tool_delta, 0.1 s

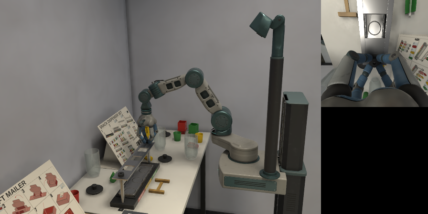R -99 676 1674, 0 100 0, -50 0 87, 22, tips 0 -21 157, 20 0 158, 0 20 157, -21 0 157. Base. Camera 851, -1 28 96, 100 4 0

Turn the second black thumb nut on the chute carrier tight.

R500499499500500557485t500518490i470500481m500471482r530500482 B500500500
